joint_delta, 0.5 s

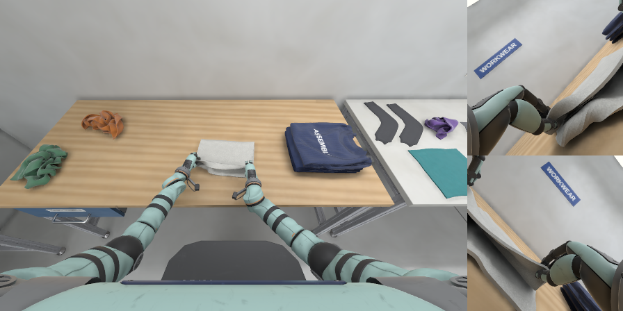R joints 14 3 -37 61 -76 -42 119, 509 -66 847, 67 0 -75, 75 0 67, 0, tips 14 37 104, 18 50 104, 2 45 107. L joints 16 9 -13 56 -11 13 17, 557 175 846, 65 -17 -74, -72 18 -67, 2, tips 13 -28 105, 19 -42 105, 3 -44 107. Torso joints 404. Base. Head 0 53. Camera 71 1 1528, 60 0 -80, 0 -100 0

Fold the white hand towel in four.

R495496482468465480560501t500511495i499496499m501492496 L488492507481490533478498t501481493i498511495m501508496 B500500500
